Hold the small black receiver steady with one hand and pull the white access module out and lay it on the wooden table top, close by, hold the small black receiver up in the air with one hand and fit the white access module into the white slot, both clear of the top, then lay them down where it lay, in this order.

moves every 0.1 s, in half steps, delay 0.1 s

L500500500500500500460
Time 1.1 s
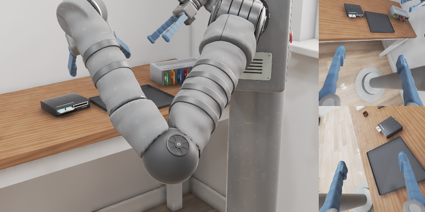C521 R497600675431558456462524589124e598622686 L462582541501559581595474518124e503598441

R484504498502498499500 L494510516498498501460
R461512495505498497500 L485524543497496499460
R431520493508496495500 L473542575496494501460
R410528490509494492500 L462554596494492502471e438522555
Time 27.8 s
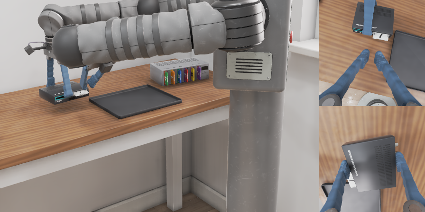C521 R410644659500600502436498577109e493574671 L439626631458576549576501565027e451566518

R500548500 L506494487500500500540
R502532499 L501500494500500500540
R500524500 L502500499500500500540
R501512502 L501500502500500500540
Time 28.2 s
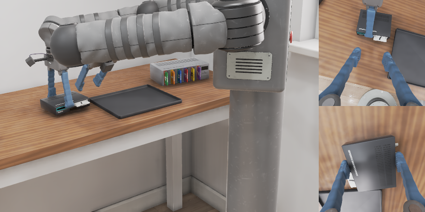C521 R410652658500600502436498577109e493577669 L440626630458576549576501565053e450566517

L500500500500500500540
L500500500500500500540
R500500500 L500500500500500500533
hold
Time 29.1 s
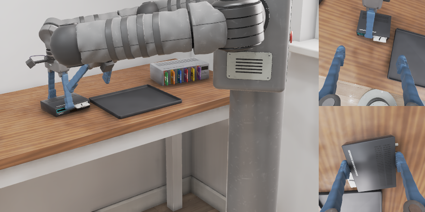C521 R410652659500600502436498577109e492577669 L440626630458576549576501565124e450566517

hold
hold
R500498500
R502482499498500504500
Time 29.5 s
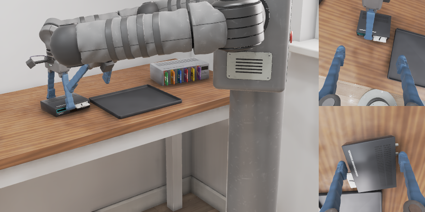C521 R410652659499600502436498577124e493578669 L440626630458576549576501565124e450566517

R504460499493500507500
R512434500485500514500
R523418499481500519500
R540412500479500523500
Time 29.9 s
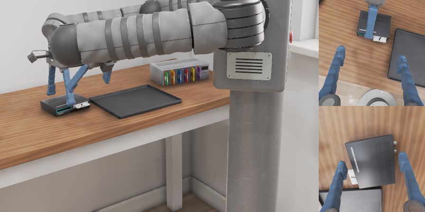C521 R411645658494600498436498577124e498576679 L440626630458576549576501565124e450566517

R552418499479500523500
R553436501483498518500
R545456499487498513500
R529476500
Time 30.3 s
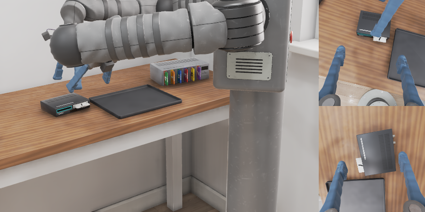C521 R419632658480597488436497577124e512576694 L440626630458576549576501565124e450566517

R514490500495500503500
hold
hold
R500500500499500498500
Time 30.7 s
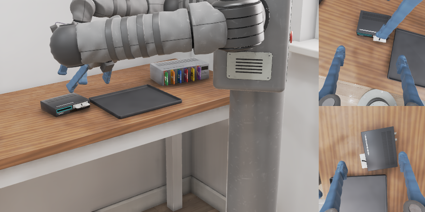C521 R422630658478596485436497577124e514577697 L440626630458576549576501565124e450566517

hold
hold
hold
hold
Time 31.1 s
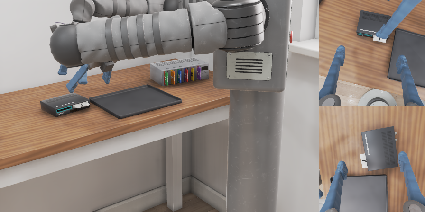C521 R422630658479596485436498577124e514577696 L440626630458576549576501565124e450566517

hold
hold
hold
hold
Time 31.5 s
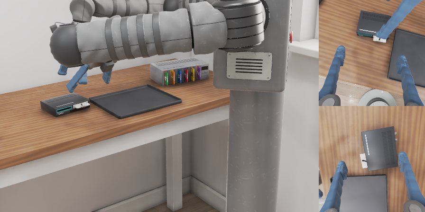C521 R422630658479597485436498577124e514577696 L440626630458576549576501565124e450566517

hold
hold
hold
hold
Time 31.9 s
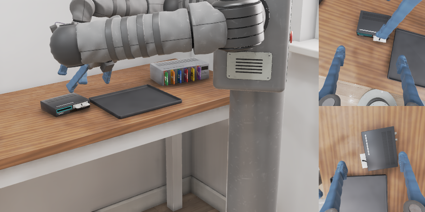C521 R422630658479597485436498577124e514577696 L440626630458576549576501565124e450566517

done
